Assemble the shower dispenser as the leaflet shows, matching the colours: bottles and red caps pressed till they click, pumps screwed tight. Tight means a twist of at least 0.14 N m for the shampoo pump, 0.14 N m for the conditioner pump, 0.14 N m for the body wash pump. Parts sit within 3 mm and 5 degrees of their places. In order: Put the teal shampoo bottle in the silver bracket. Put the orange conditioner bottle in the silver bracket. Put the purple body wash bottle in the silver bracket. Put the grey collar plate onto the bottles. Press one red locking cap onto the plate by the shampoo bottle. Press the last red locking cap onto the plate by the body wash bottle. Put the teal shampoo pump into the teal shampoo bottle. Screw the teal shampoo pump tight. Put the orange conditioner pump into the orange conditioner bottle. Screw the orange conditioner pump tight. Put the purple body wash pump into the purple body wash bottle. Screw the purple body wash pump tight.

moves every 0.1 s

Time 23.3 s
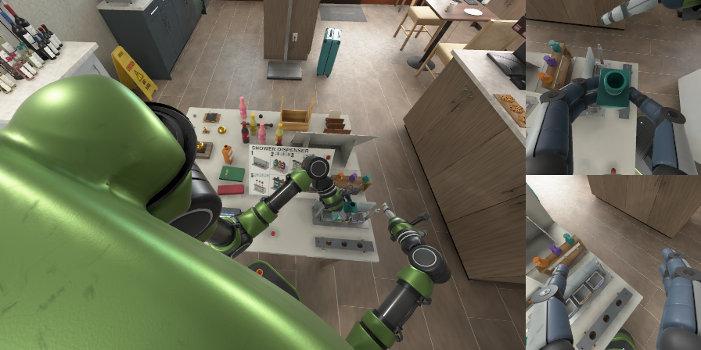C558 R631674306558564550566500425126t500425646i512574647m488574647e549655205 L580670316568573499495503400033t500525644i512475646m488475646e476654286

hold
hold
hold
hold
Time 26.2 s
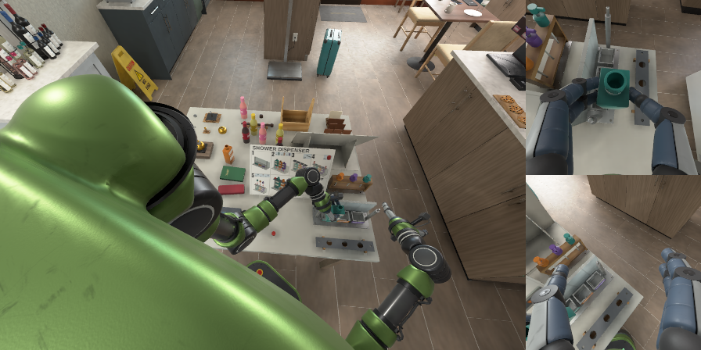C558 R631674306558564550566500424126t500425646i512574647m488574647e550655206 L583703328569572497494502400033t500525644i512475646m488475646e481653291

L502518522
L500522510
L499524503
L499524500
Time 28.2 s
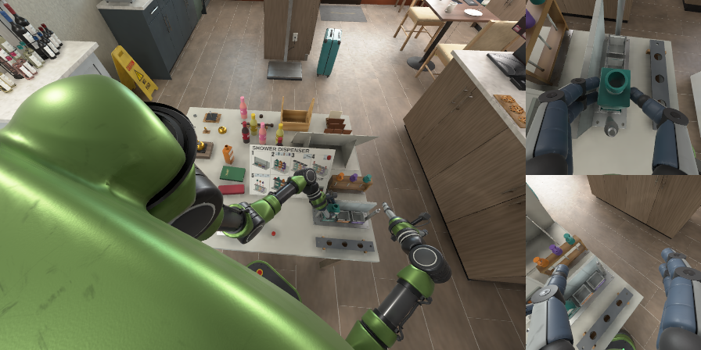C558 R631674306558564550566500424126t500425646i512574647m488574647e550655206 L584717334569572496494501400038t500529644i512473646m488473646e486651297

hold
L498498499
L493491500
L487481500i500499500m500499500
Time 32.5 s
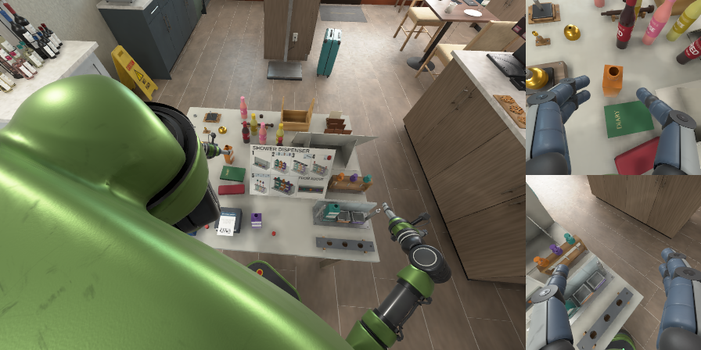C559 R632674306558564550566500424126t500425646i512574647m488574647e550655205 L446707416525573563593500463066t500542645i512459647m488459647e452648311

L500498498
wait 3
L502506502t500496500i500504500m500504500
L503513506t500492499i500506499m500506499
L505521511500501501500t500497500i500503500m500503500
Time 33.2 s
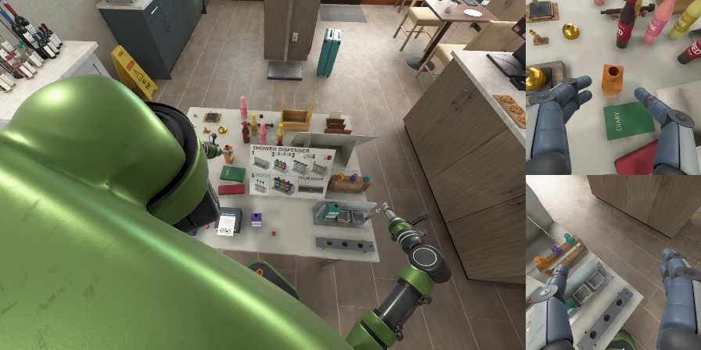C558 R632674306558564550566500424126t500425646i512574647m488574647e550655206 L447710418526573563593500463057t500537645i512463646m488463646e451647313

L506525514t500491499i500507499m500507499
L507525515t500501500i500500501m500500501
L507523515500501500500
L506518513t500504501
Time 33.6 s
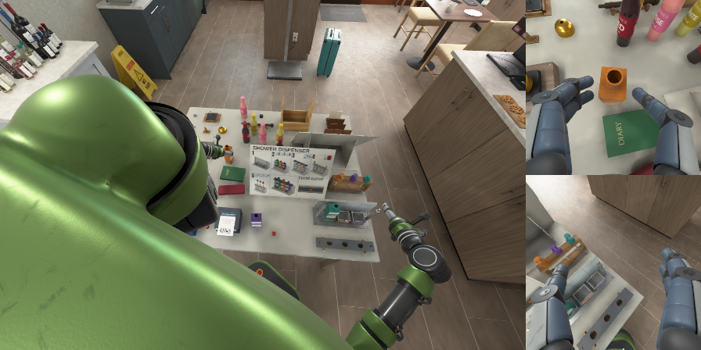C559 R632674306558564550566500424126t500425646i512574647m488574647e550655205 L449719423526573563592500462055t500536645i512464647m488464647e449643321

L505514511i500499500m500499500
L504508506
L502503502
hold
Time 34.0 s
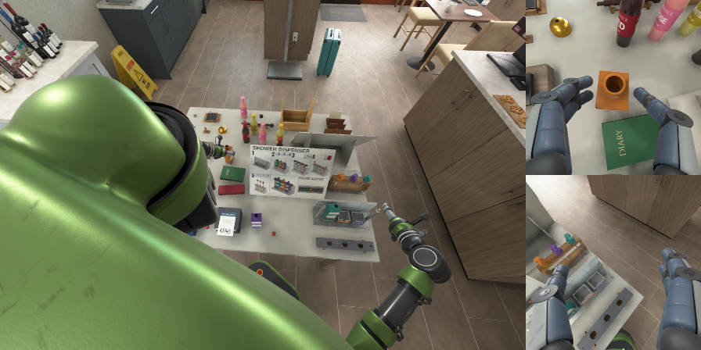C559 R632674306558564550566500424126t500425646i512574647m488574647e550655205 L450722426526573563592500462057t500538646i512464647m488464647e447638328

hold
Lt500496500i500504500m500505500
Lt500488500i500512500m500512500
Lt500488500i500512500m500512500
Lt500488500i500512500m500512500
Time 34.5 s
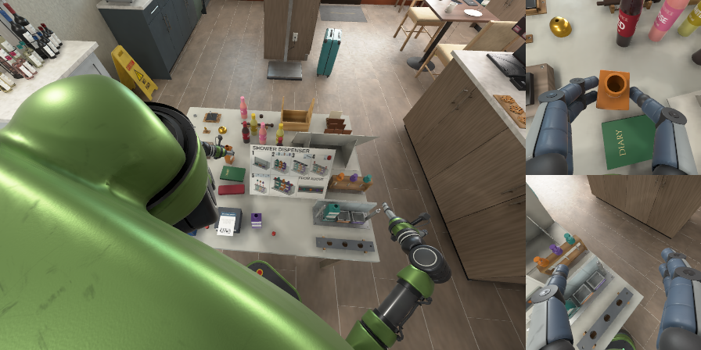C559 R632674306558564550566500424126t500425646i512574647m488574647e550655205 L450722426526573563592500462038t500528646i512473647m488473647e447638328

Lt500495499i500504499m500505499
Lt500483494i500512496m500513496
Lt500471487i500522492m500523491
Lt500467484i500525490m500526489
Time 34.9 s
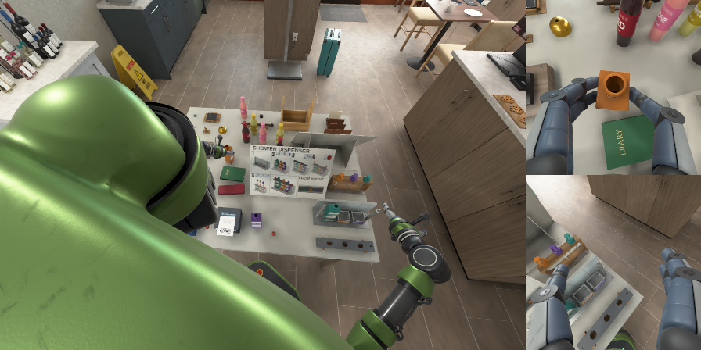C559 R632674306558564550566500424126t500425646i512574647m488574647e550655205 L450723426526573563592500462034t500525645i512474646m488474647e447638328

Lt500467484i500528490m500529489
hold
Li500528489
Lm500529488
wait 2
L500489499
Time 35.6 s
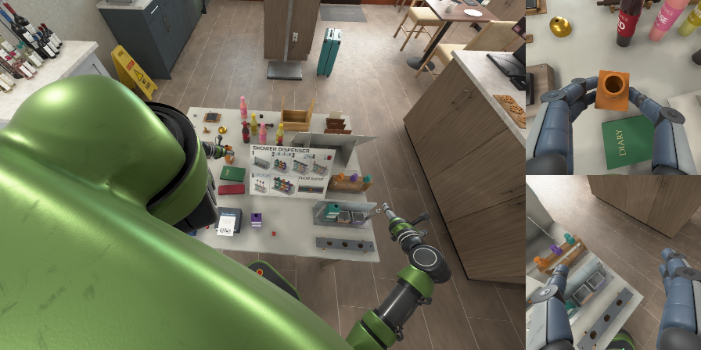C559 R632674306558564550566500424126t500425646i512574647m488574647e550655205 L450722426526573563592500462033t500524644i512474646m488474647e447638328

L500477498
L502461493
L505450485500499500500
L510448471
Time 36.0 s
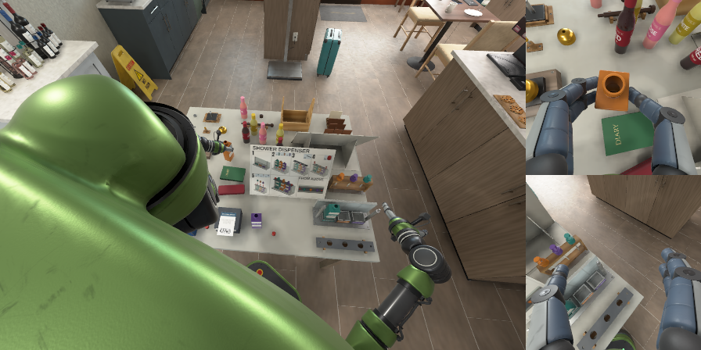C559 R632674306558564550566500424126t500425646i512574647m488574647e550655205 L451709423525574563593500462033t500524644i512474646m488474647e451644319

L515452458501498500500
L518457449501498500500
L519461445501497499500
L520462445500497499500
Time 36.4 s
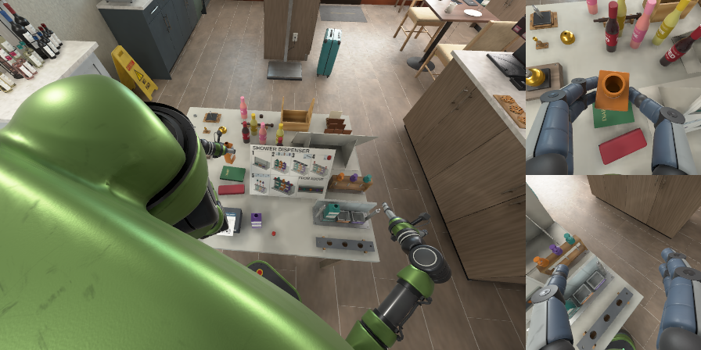C558 R632674306558564550566500424126t500425646i512574647m488574647e550655205 L457694407523573564594501465033t500524644i512474646m488474647e458652300

L520464445500497499500
L520463445
L520464444501498499500
L523464445
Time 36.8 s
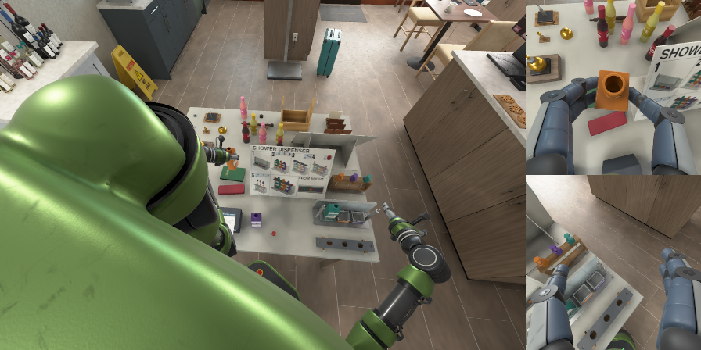C558 R632674306558564550566500424126t500425646i512574647m488574647e550655206 L463682388522573565595500468033t500524644i512474646m488474647e466655281

L527466446500500500500
L534470450500504500500
L540474454500507499500t500469486i500529489m500530488
L548481461500511499500
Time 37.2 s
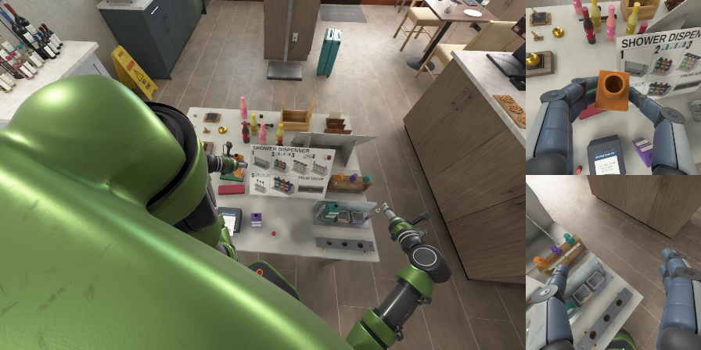C558 R632674306558564550566500424126t500425646i512574647m488574647e550655206 L476672371524573564593500464033t500524644i512474646m488474647e472654265

L554486467500515499500
L559492474500518499500
L561496479500520499500
L563498482500521499500
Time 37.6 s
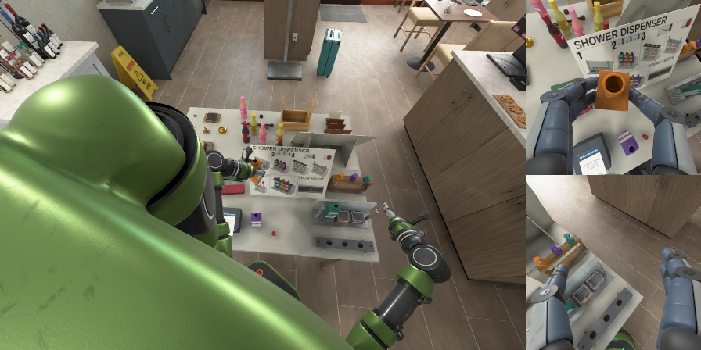C558 R632674306558564550566500424126t500425646i512574647m488574647e550655206 L497669362537573557584500446033t500525644i512474646m488474647e470653257

L564499483500522499500
L564499484500522499500
L564500484501522499500
L564500484500522499500
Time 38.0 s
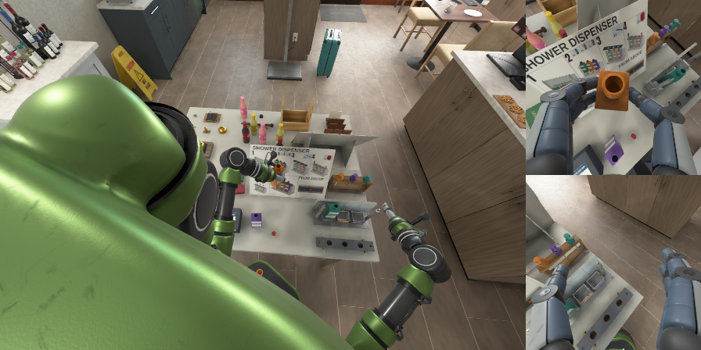C558 R632674306558564550566500424126t500425646i512574647m488574647e550655206 L519669356551573546567500426033t500525644i512474646m488474647e464653261

L565500484500522499500
L565499484500522499500
L565499484500521499500
L564499482500521499500
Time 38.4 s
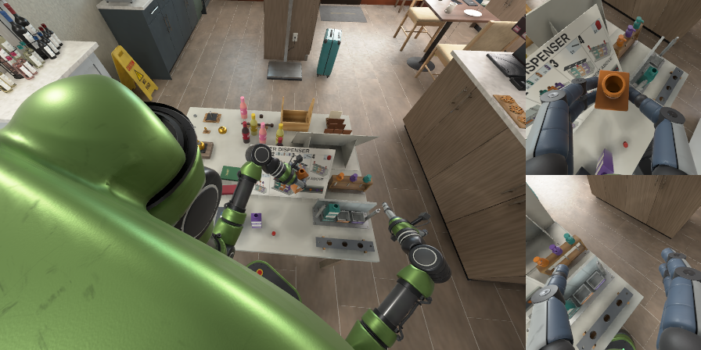C558 R632674306558564550566500424126t500425646i512574647m488574647e550655206 L542669350561573532546500411033t500525644i512474646m488474647e464655272

L564499479500520499500
L562499476500519499500
L561499473500518499500
L560499469500517499500
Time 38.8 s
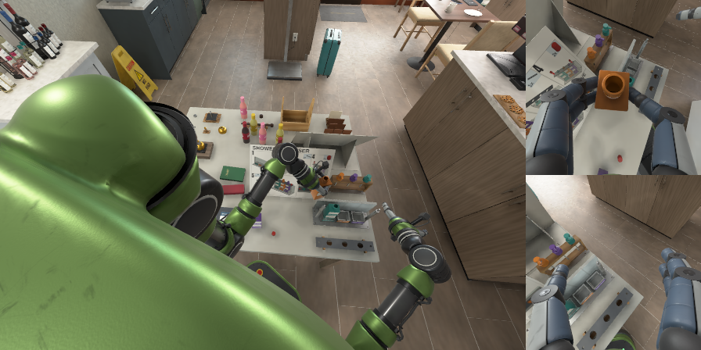C558 R631674306558564550565500424126t500425646i512574647m488574647e550655206 L564669341566573518526500403033t500525644i512474646m488474647e470655283

L559499466500516499500
L557499464500515499500
L555501462500514499500
L553506462500513499500
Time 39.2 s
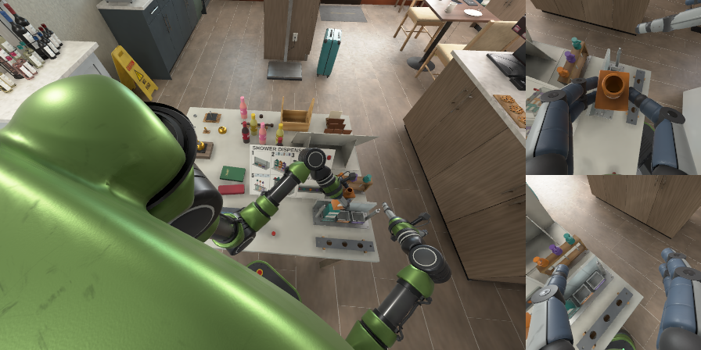C558 R631674306558564550565500424126t500425646i512574647m488574647e550655206 L584669328569572506508500400033t500525644i512474646m488474647e479654289

L551514464500512499500
L542530470500510500500
L532545477501508500500
L520552485501505500500
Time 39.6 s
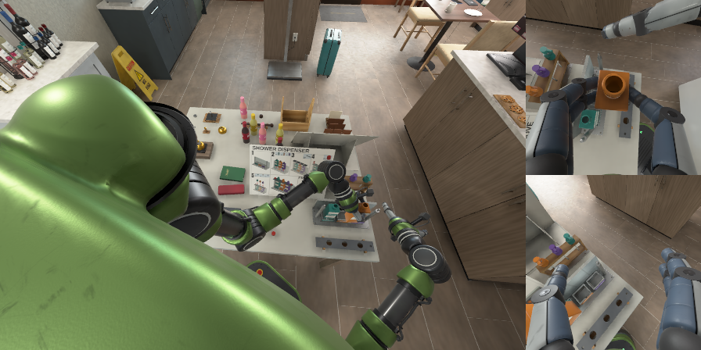C558 R631674306558564550565500424126t500425646i512574647m488574647e549655206 L598680318569572498497501400033t500525644i512474646m488474647e487652291

L513551491502504499500
L508545497
L505538501
L503531503
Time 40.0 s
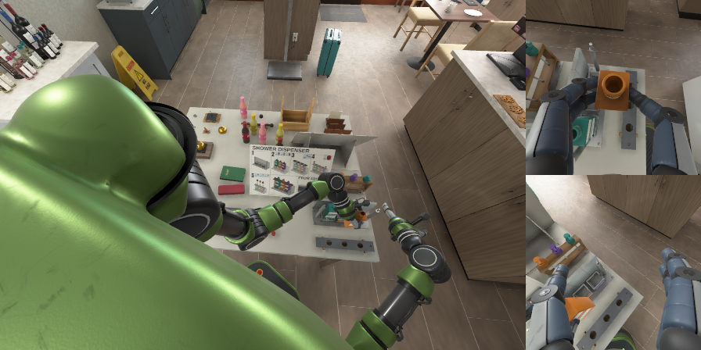C558 R631674306558564550566500424126t500425646i512574647m488574647e550655206 L601696316570572497494502400033t500525644i512474646m488474647e489652291

L502525504
L501515503
hold
L499501500
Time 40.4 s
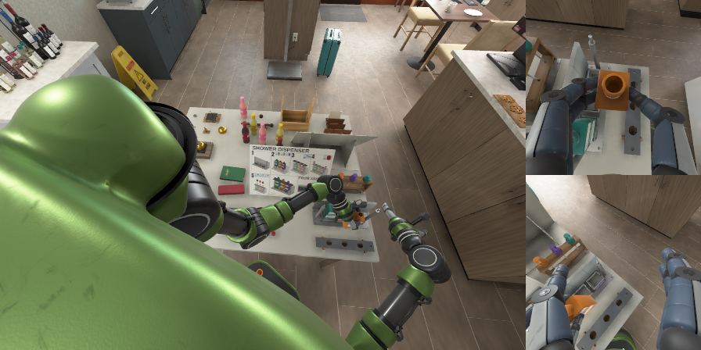C558 R631674306558564550566500424126t500425646i512574647m488574647e550655206 L602701317570572498494502400033t500525644i512474646m488474647e490651292

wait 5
L498499500
hold
hold
hold
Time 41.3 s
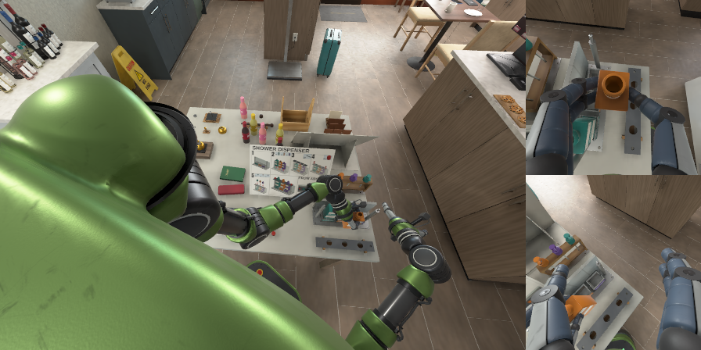C558 R631674306558564550566500424126t500425646i512574647m488574647e550655206 L602701318569572498494502400033t500525644i512474646m488474647e490651292

L500502509
L501504520t500470487i500529488m500530487
L502507532500500501500
L502509537
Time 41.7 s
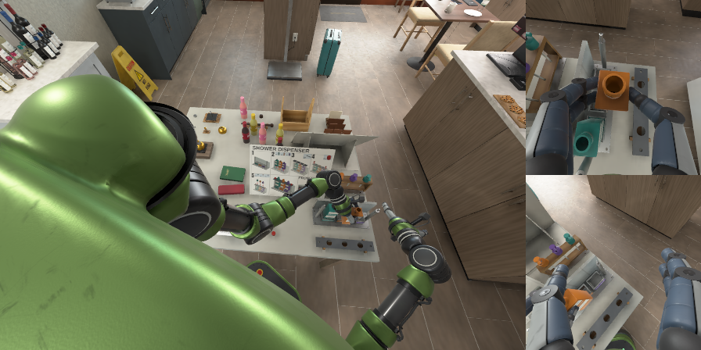C558 R631674306558564550566500424126t500425646i512574647m488574647e550655206 L603703325569572497494502400033t500525644i512474646m488475646e493650296

L501514531
L501518521
L500522509
L499524503
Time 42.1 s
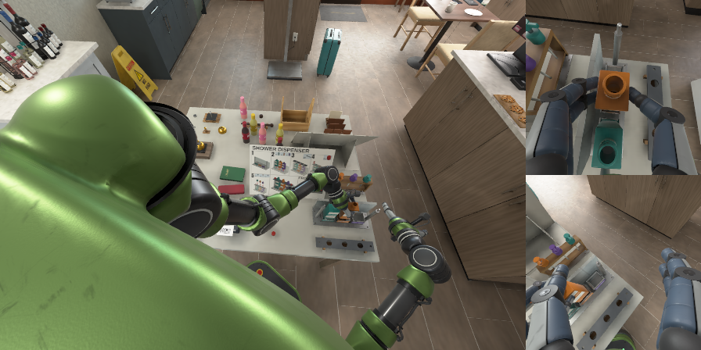C559 R631674306558564550566500424126t500425646i512574647m488574647e549655205 L603710332569572497494502400033t500525644i512475646m488475646e498647301

L498524500
L499521500
L499517500
L499514499
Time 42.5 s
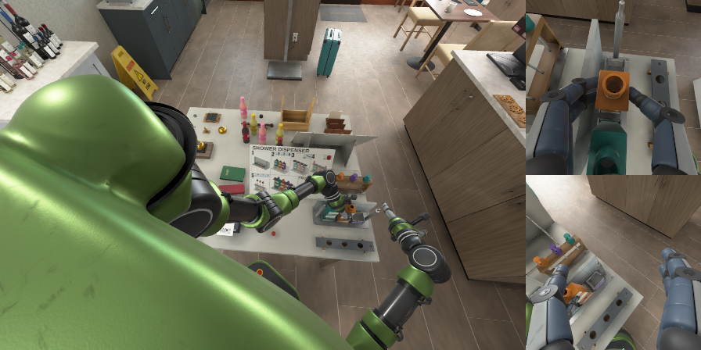C558 R631674306558564550566500424126t500425646i512574647m488574647e549655206 L603718332569572497494502400033t500525644i512475646m488475646e501645303

L499512499
L498513499500500501500
L497513499
Lt500467484i500527490m500527490
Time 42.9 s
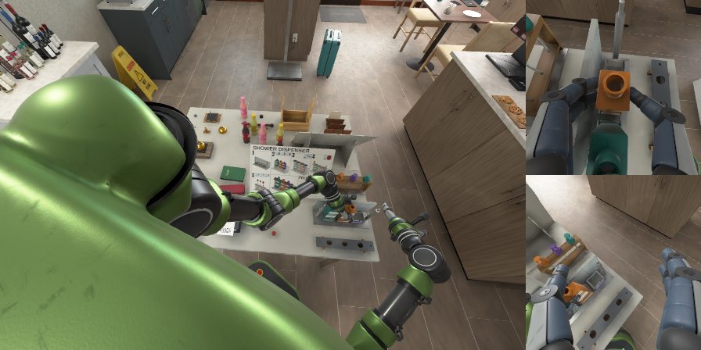C558 R632674307558564551566500424126t500425646i512574647m488574647e551655207 L605718333570572497494502400033t500525644i512475646m488475646e503644306

hold
hold
hold
L497508499
L497505499
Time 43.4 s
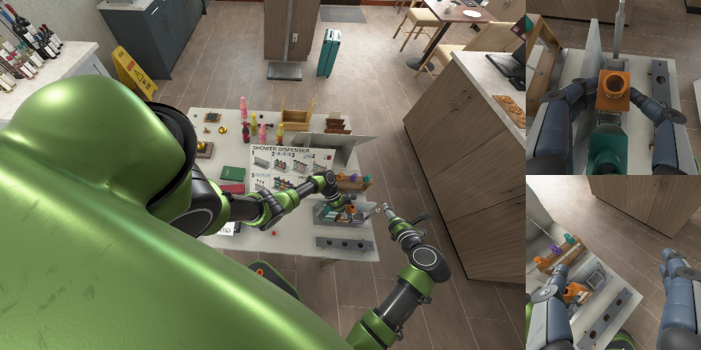C558 R632674307558564551566500424126t500425646i512574647m488574647e551655207 L604718333570572497494502400033t500525644i512475646m488475646e503644306

L497502499
L497499499t500474490i500520493m500521493
Lt500491498i500507499m500507499
Lt500501500i500499500m500499500
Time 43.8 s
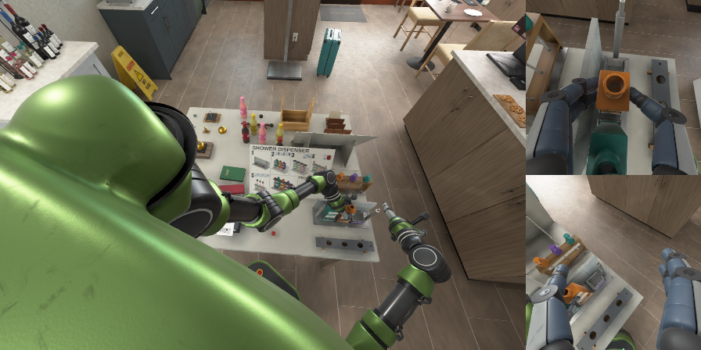C558 R631674306558564550566500424126t500425646i512574647m488574647e550655206 L603718332569573497494502400034t500526644i512475646m488475646e501645304

Lt500502500i500498500m500498500
Lt500503500i500497500m500497500
hold
L499499500
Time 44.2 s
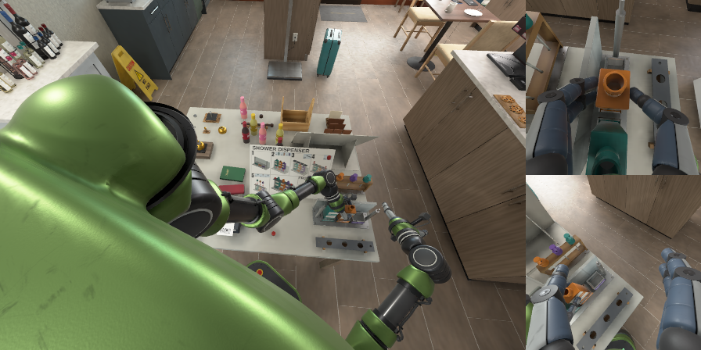C558 R631674306558564550566500424126t500425646i512574647m488574647e550655205 L603718332568573497494502400041t500529644i512472646m488472646e501645304

Li500498500m500498500
L499498500t500501501m500498500
L495493499t500502501i500498500m500498500
L490486499
L484476500m500499500
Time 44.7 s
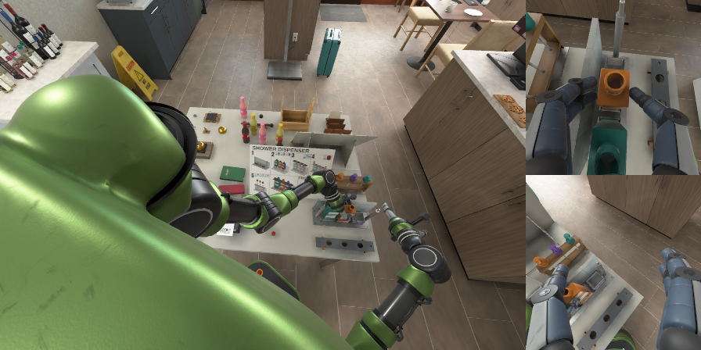C558 R631674306558564550566500424126t500425646i512574647m488574647e549655205 L602716332568573497494502400044t500531645i512470646m488470647e499646302

L479469500t500505500i500496500m500496500
L479461500t500513500i500487500m500487500
L481457500t500515500i500485500m500485500
L488455500
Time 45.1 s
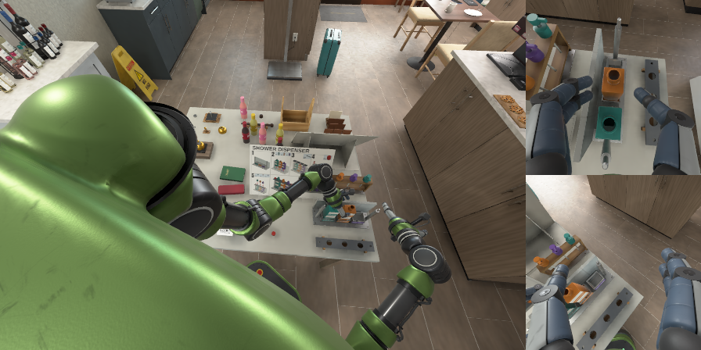C558 R631674306558564550566500424126t500425646i512574647m488574647e550655205 L595704333569573497494502400064t500541645i512460647m488460647e491650298

L494457499i500494500m500494500
L498465499t500502500
L499474499
L499485500
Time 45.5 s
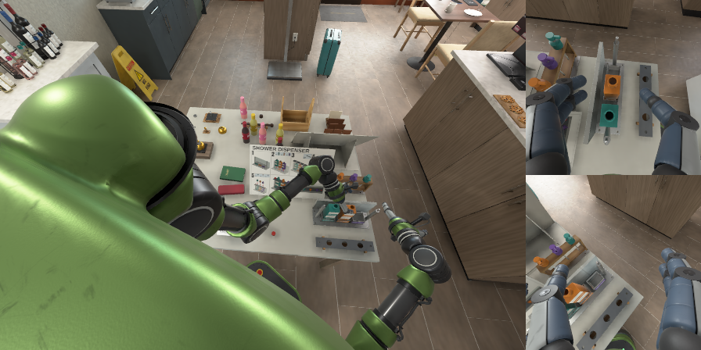C558 R631674306558564550566500424126t500425646i512574647m488574647e550655206 L594691333568573497494502400075t500547645i512455647m488455647e489650297

hold
hold
hold
hold
B500498501
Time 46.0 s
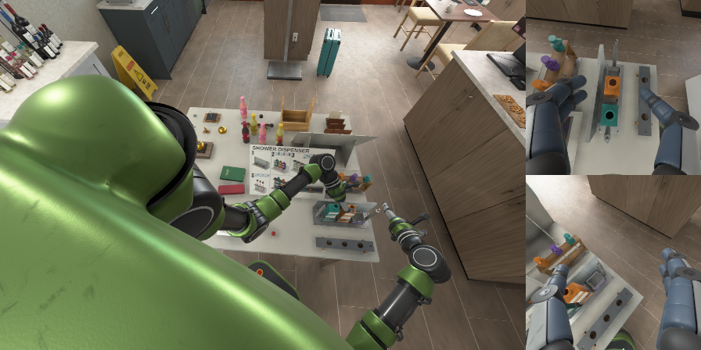C558 R631674306558564550566500424126t500425646i512574647m488574647e550655205 L594689333568573497494502400075t500547645i512455647m488455647e490650297

B500493506
B500484513
B501475520
B501467526
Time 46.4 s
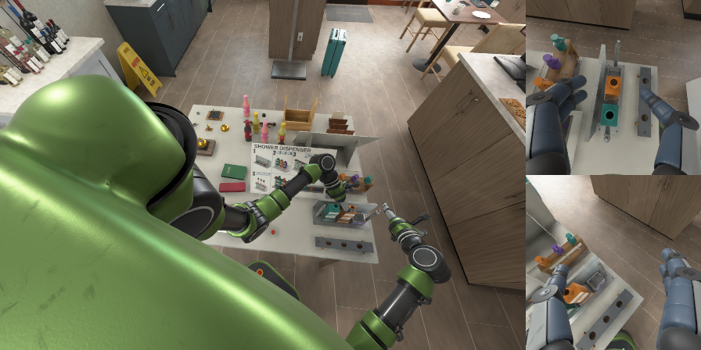C559 R632674305558564550566500424126t500425646i512574647m488574647e551655204 L594689332569573497494502400075t500547645i512455647m488455647e491650296

B501460532
B502453537
L500499498 B503448542
B503443547
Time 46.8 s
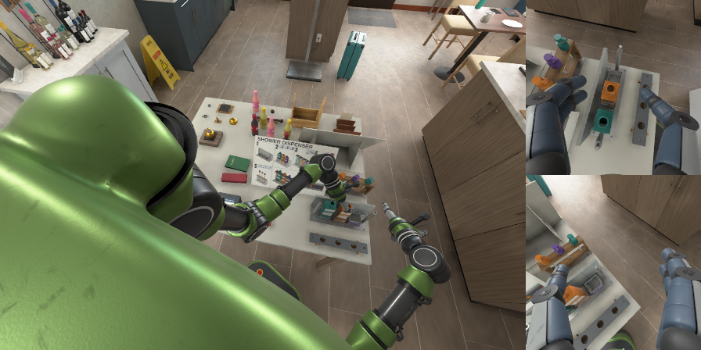C558 R632674306558564550566500424126t500425646i512574647m488574647e550655206 L594689333569573497494502400075t500547645i512455647m488455647e490650297

B503439550
B503436552
B503434553
B504433554
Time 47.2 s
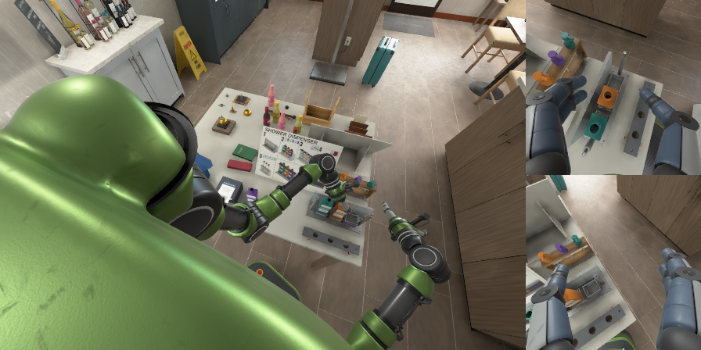C558 R632674306558564550566500424126t500425646i512574647m488574647e550655206 L594689333569573497494502400075t500547645i512455647m488455647e490650297

B504433554
B504435553
B503438551
B503441548
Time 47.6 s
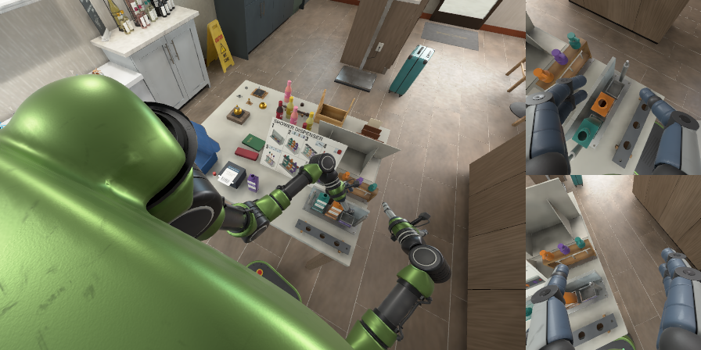C558 R631674307558564550566500424126t500425646i512574647m488574647e549655206 L594689333568573497494502400075t500547645i512455647m488455647e489650298

B503446544
B502451539
B501458534
B501465528
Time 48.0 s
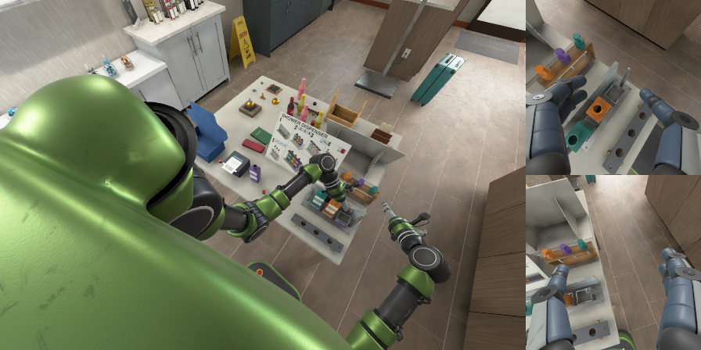C558 R631674306558564550566500424126t500425646i512574647m488574647e549655206 L593689333568573497494502400075t500547645i512455647m488455647e489650298

B501473522
B500481516
B500489509
hold
